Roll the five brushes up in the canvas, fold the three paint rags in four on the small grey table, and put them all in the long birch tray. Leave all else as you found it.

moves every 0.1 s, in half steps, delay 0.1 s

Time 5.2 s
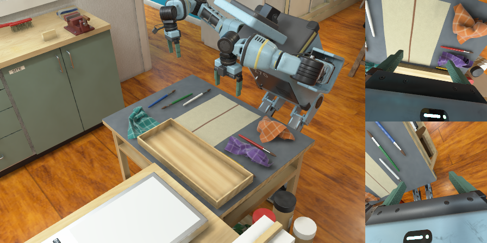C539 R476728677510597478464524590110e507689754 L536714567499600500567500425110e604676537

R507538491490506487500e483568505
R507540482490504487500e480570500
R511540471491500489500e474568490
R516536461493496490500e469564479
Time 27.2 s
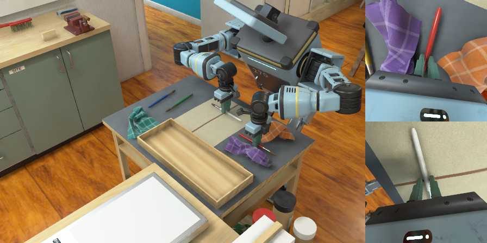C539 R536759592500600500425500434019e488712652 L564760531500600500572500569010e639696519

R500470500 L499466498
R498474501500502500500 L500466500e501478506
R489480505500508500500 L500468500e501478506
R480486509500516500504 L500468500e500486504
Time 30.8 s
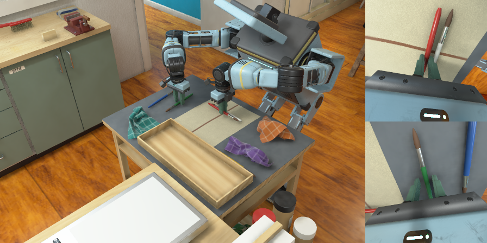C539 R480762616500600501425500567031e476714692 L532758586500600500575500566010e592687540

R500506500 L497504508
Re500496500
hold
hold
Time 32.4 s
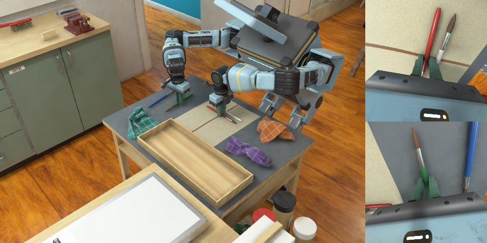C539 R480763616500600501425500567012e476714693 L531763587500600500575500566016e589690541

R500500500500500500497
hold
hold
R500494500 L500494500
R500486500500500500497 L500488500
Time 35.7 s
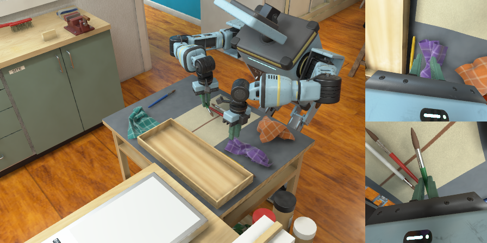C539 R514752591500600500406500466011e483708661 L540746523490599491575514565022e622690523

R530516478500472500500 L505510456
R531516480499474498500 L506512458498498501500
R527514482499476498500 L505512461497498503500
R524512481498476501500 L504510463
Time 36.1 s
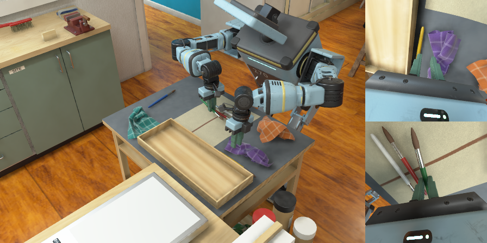C539 R520755588500600500413500450011e485710657 L541748515489599490574515565022e623692522

R521512484498478501500 L505508467
R520512487500482500500 L504508470498500501500
R517510488500484500500 L502508475
R515508489500488500500 L500506480498500501500
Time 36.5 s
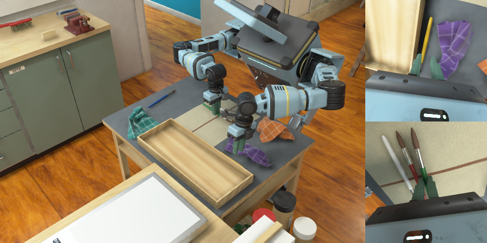C539 R525758584500600500422500437011e487712652 L542750508488599489574517565022e625694521

R508504492500494500500 L502502488
hold
hold
hold
R498502501 L498504501
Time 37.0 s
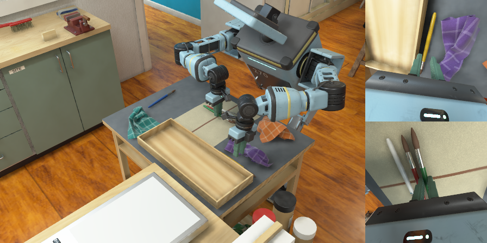C539 R526758583500600500425500434011e489712650 L542750505487599488574517565022e625694521

R498504501 L497512499
R497506499e500496500 L497518499
R497508499 L497520499
R497508499 L497520499e496504500
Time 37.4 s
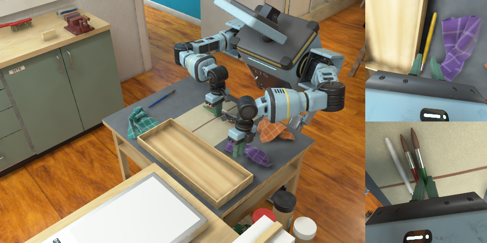C539 R526759583500600500425500434011e488712650 L542752505487599488574517565022e625695521

R500508500 L497520497e500504500
R500508500 L497518497e500504500
R500508500 L499518498
R499506498 L497516499
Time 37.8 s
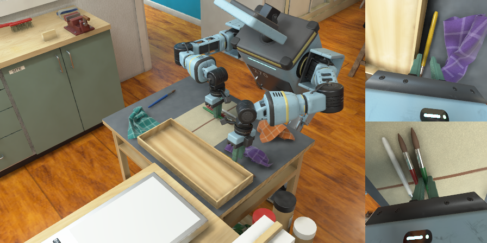C539 R526761583500600500425500434011e488713650 L541757505487599488574517565022e624697521

R500506500 L497516497
L498516496
R500504500500500500507 L499514498
L499512498
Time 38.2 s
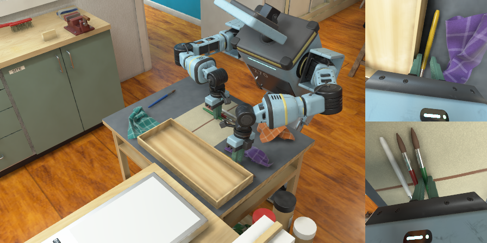C539 R526762583500600500425500434011e488713650 L541760504487599488574517565022e623698520

L497508499501500502500
L498504501
L500502500
hold
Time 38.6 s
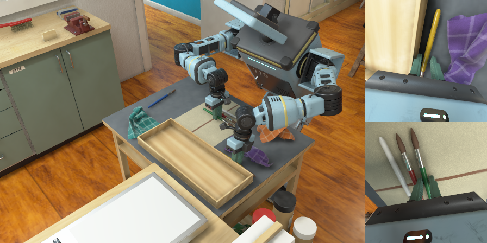C539 R526762583500600500425500434018e488714650 L540762504487598489574518565022e623699520

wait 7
L501502497500500500497
L501504497
L500504500500500500497
hold
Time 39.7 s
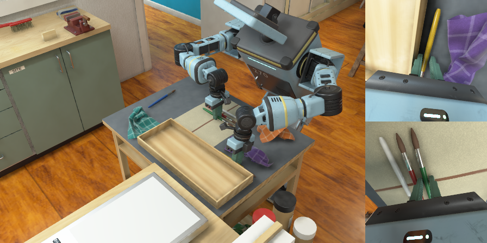C539 R526762583499600500425499434018e488714650 L541762504487598489574517565019e623699520

L500502500500500500497
hold
L500502500500500500497
hold
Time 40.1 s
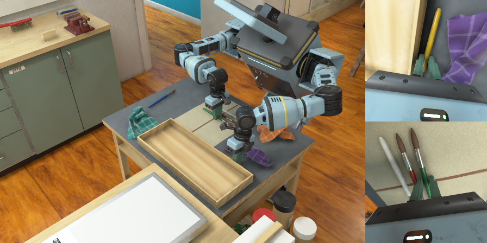C539 R526762583499600500425500434018e488714650 L541762504487598489574517565011e623699520

L500502500500500500497
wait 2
R500494500 L500496500
R500486500 L500488500
R500478500 L501478502
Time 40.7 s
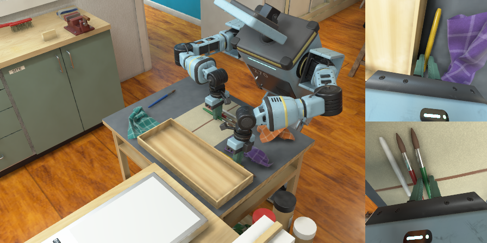C539 R526762583500600500425500434018e488713650 L541762504487598489574517566011e623699520

R500474500 L503474503
R500472500 L503472503
R500474500 L503470501
R500476500 L501468502
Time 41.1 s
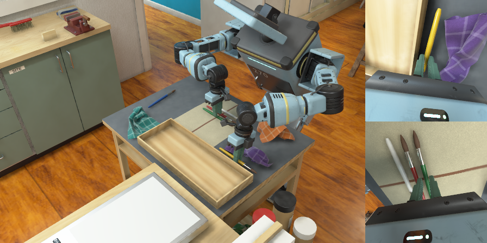C539 R526757583499600500425499434018e489711650 L541757505487598489573517566011e624697520

R498478501 L503468503
R488484507500508500500 L504470505
R476490515500516500504 L504474505
R465494524500522500500 L504478505
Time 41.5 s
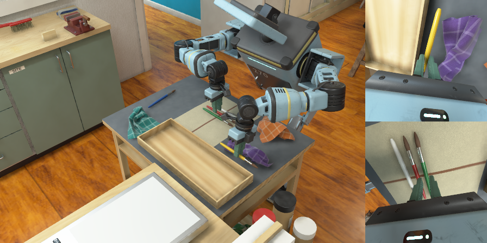C539 R525752583499600500423500436018e488709651 L542750505486598489574518565011e625695521

R456494530500526500506e480494539 L504482505
R450494535500532500500e479490546 L503490516499500498500
R446494537500534500500 L498496531501500497500
R441494539502538499500 L496498545503502497500
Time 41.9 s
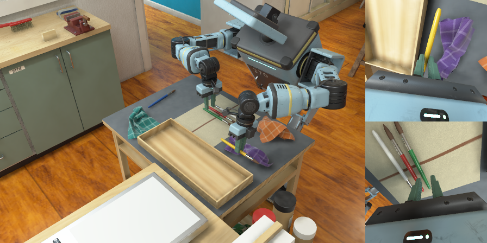C539 R514750590499600500411499455024e483707662 L543746508487599489574517565011e626692521

R439496540502538499504 L495498554503502497500
R439496540500538500500 L493498560503500497500e484484509
R440496542501538502500 L492498567503500497500
R443496540501536502500 L490498572505500496500
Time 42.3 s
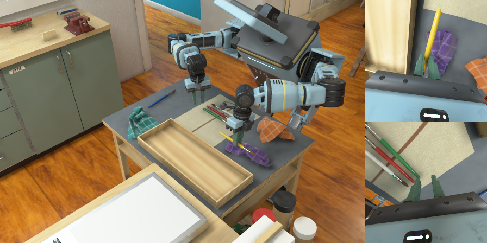C539 R503750598500600500402500479028e480708671 L541746518489599491574514565011e624690522

R446496537500534500500 L491500574505500496500
R447500534500532500500e492498543 L491500574504500494500
R449504533500530500503e494496542 L490498572
R451506532500530500500 L491498569503500497500
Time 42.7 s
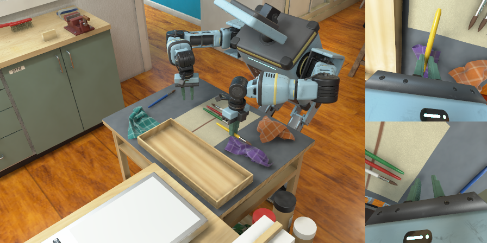C539 R490749606500600500400500505028e477708681 L539746534493600493575510566011e618688525

R449506533500532500500 L492498567505500496500
R448510536501532502500 L495504563
R446510537501532502500 L495506563503500497500e474490516
R450510535500530500500 L495508563e473488518
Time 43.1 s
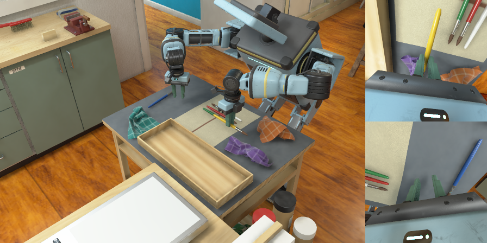C539 R479751613500600500404500528031e476709689 L537746549495600495575507566011e612687528

R451512532500530500500 L496510565504500498500
R453512532500530500500 L496514567
R456512530500526500500 L496514565503500497500
R459512527500524500500 L496514565
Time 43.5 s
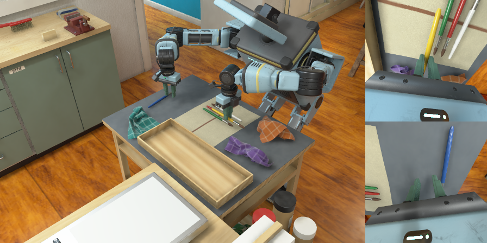C539 R467753621500600500414500552031e476711697 L535749564497600498575504566011e604685532

R463512525500522500500e501500517 L496514565
R471512519500518500500e501496513 L496514561502500499500
R478512514501514502500 L496516556504500498500
R486514508 L496516552
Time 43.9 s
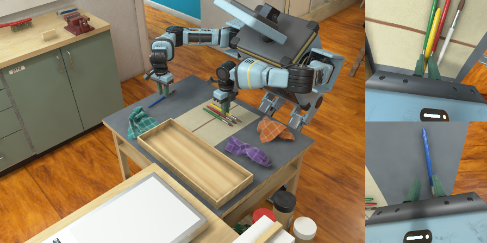C539 R460756625500600500422500563031e476711700 L534751577498600498575502566011e598685536

R495516504500502500500 L498516546501500497500
R500516500 L497514538
R502516499 L498514529502500499500
R502516499 L498516516
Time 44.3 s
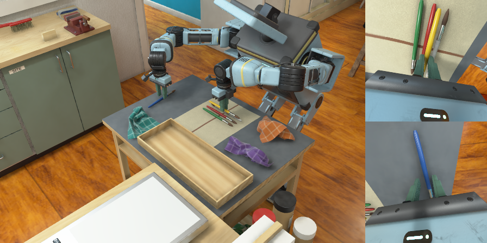C539 R458759626500600500425500566031e476713701 L533755588500600500575500566011e591686541

R500514500 L500516504
R500512500 L500514500
R500510500 L502512499
R500506500
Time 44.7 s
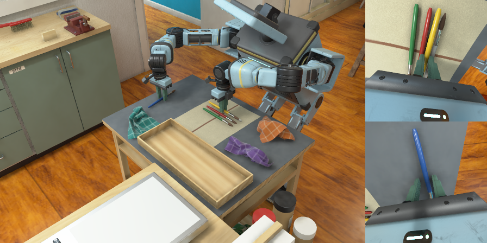C539 R458762626500600500424500566031e476714701 L533758589500600500575500566011e590687541

hold
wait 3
L498498501
hold
hold
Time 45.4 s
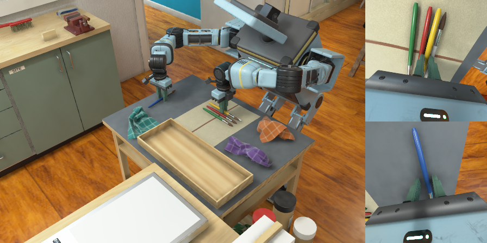C539 R458763626500600500424500565031e476714701 L533759589500600500575500566011e590688540

hold
R500500500500500500497 L500502500
L500504500
L500504500
R500500500500500500497 L500504500500500500506
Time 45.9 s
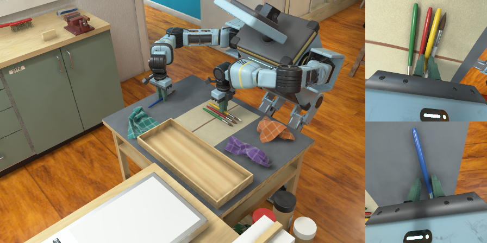C539 R458763626500600500424500565028e476714701 L533759589500600500575500566011e590688540

hold
R500500500500500500497
hold
R500500500500500500497
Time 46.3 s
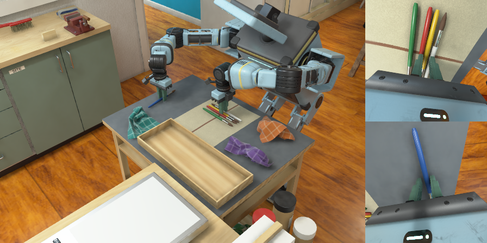C539 R458763626500600500424500566022e476714701 L533759589500600500575500566017e590688540

hold
R500500500500500500497
hold
R500500500500500500497
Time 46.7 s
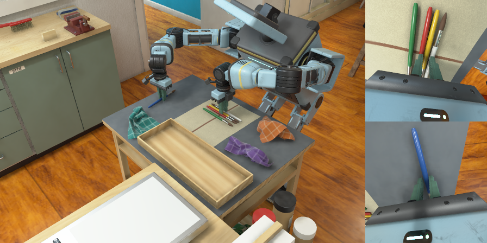C539 R458763626500600500424500566016e476714701 L533759589500600500575500566017e590688540

hold
R500500500500500500497
hold
R500500500500500500497
L500498500
R500494500 L500490500
R500486500 L500482500e504484505
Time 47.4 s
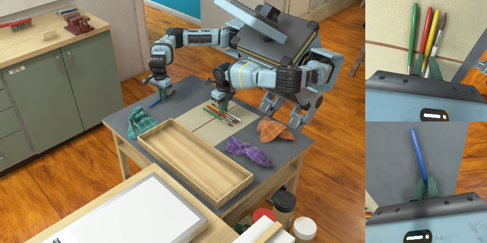C539 R458763626500600500424500566011e476714701 L533759589500600500575500566017e590688540

R500478500 L500474500
R500476500 L500470500
R500472500 L499470498
R500472500 L502474499500500500503
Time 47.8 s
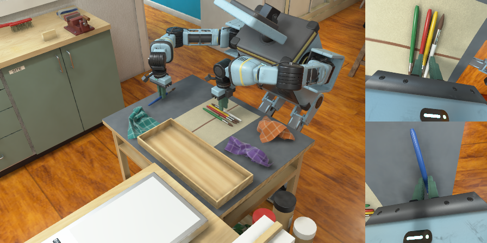C539 R458758626500600500424500566011e476712701 L533753589500600500575500566017e592684541

R500474500 L510482498
R502480499 L519490494500500500505
R510484493500494500500 L526494491
R520490487500488500500 L533494490499500498503
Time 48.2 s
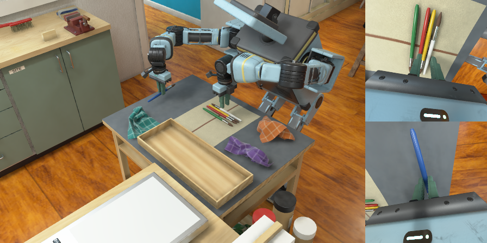C539 R458753626500600500424500565011e476711701 L535750588499600500575500566023e594683540

R529492481500482500500e500490489 L538494488
R536492478500480500500 L544494485
R541492473500476500500 L549494483e543490475
R546492471500474500500 L549494483500500500505e544488476
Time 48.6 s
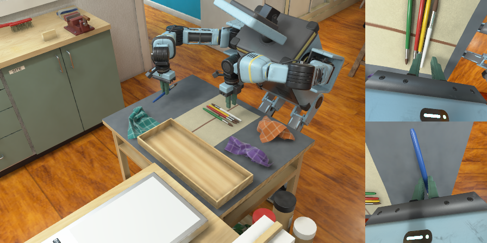C539 R464751623500600500417500556011e476709698 L543749586500600500575500566026e600682536

R550494469500472500500 L551496482e546492476
R552496469502470499500 L554498483500500500503
R553496466499468498500 L556496482
R555496465499468498500 L555496480500500500503
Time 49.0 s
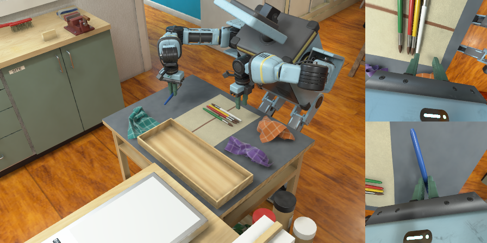C539 R475750616499600500407499538011e476708692 L555748582500600500575500566034e610680531

R554494468500468500500 L551496482e548514475
R554496468500468500500 L550496485501500497503e543524475
R551496467500470500500 L550496485e545520478
R548498470500472500500 L546498484
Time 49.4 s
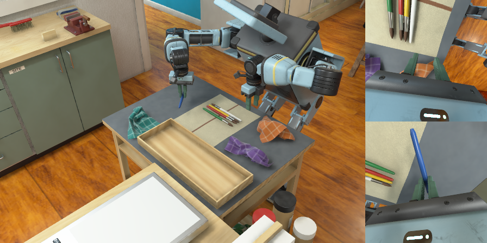C539 R487749609500600500401500514011e477708685 L566747579500600500575500566040e621683526

R547500473500474500500 L540498487
R543502475499474498500 L535498489500500500505
R544504472499472498500 L528498490
R546506469500472500500e509498461 L523498492
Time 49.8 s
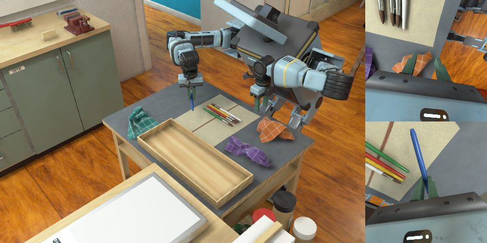C539 R497749603500600500400500493011e478708677 L575746576500600500575500566045e630685523

R546506469500472500500e511494460 L513498494
R548506470500470500500
R547508473500472500500
R546508471500472500500
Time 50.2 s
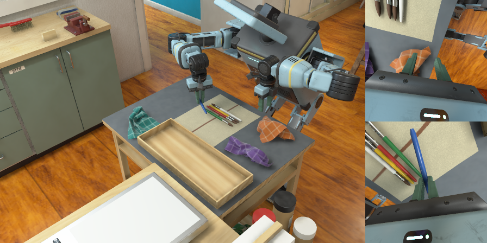C539 R508750597500600500404500471011e480707668 L579746575500600500575500566045e634685522

R544508472499472498500
R543508473499474498500
R542510475498476501500
R538510477498476501500
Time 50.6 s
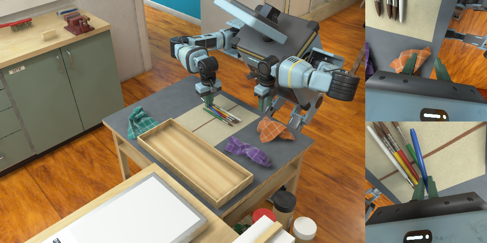C539 R518752591500600500412500452011e484709660 L578746575500600500575500566045e634685522

R534510479500478500500
R531508480500482500500
R526510484500484500500e511498480
R521510489500488500500
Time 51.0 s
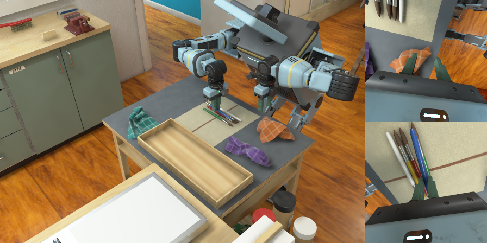C539 R525754586499600500421500439011e487710653 L578746575500600500575500566045e634685522

R510512493500494500500
R503514497
R500516500
R500514500
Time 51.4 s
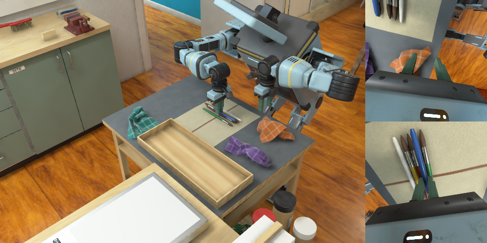C539 R528757585499600500425500434011e488710651 L578746575500600500575500566045e634686522

hold
hold
hold
R501502502
hold
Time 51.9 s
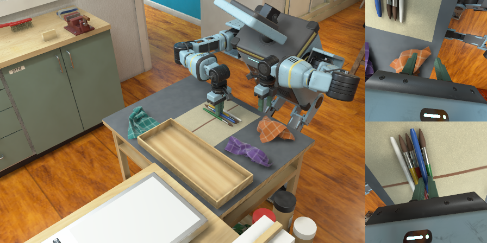C539 R528758585500600500425500434011e488712651 L578746575500600500575500566045e634686522

R500504500
R500504500500500500506
R500502500
hold
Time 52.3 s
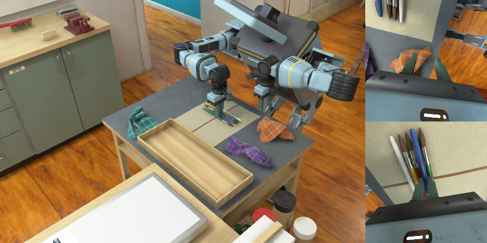C539 R528759585500600500425500434016e488712651 L578746575500600500575500566045e634686522

hold
hold
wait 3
R500494500
R500486500 L500500500500500500497
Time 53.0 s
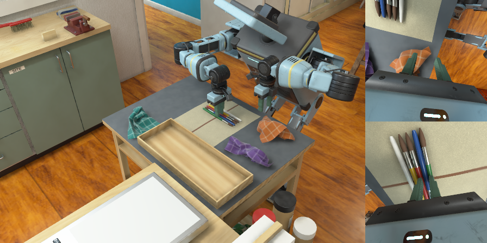C539 R528759585500600500425500434017e488712651 L578746575500600500575500566045e634686522

R500480500
R500478500
R500478500
R501482502500500500503 L501500502500500500497
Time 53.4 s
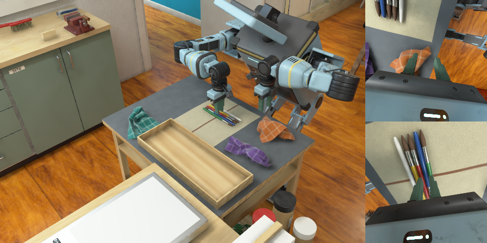C539 R528755585500600500425500434017e488710651 L578746575500600500575500566042e634686522

R504492514 L494502507
R508500529 L488504512
R511502545 L481506517
R513502555500500500504 L478508520498500501496
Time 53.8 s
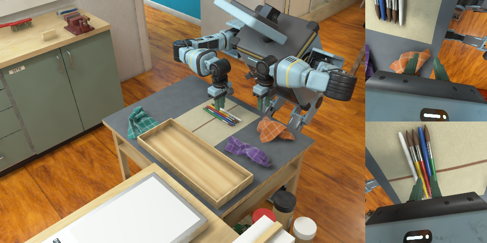C539 R529753589499600500425500434020e487709652 L577747577500600500575500566039e632685523

R516504563e482494538 L475508524
R519504568e480496544 L474508526
R518504571 L473510527
R518506571502500499504 L472512525502500499497
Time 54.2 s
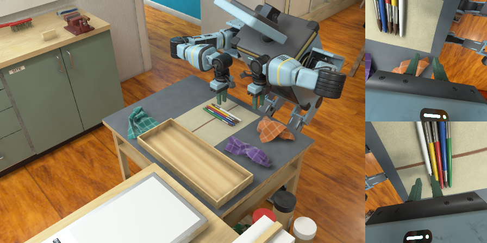C539 R533754603499600499425499434024e483709660 L571748582500600500575500566035e623684525

R517504564 L475512524
R516504556 L476512521e467494514
R512504547 L482512519
R510506537 L487512515
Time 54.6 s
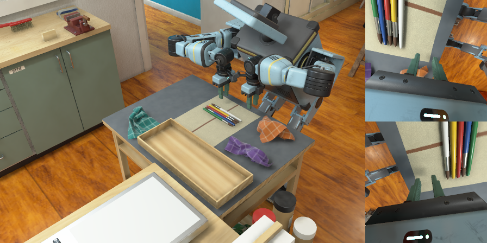C539 R536755617499600500425499434028e480710668 L566751587500600500575500566032e614684528

R506510519 L492516508
R502512506502498499503 L496522502
R500512500 L500526500
R500512500500500500500 L502526499
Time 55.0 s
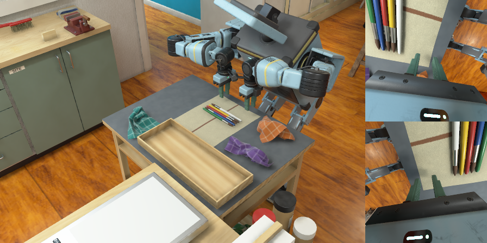C539 R537757620500600500425500434031e479711671 L564755588500600500575500566032e610685529

R500512500 L502522499
R500510500 L500518500
hold
hold
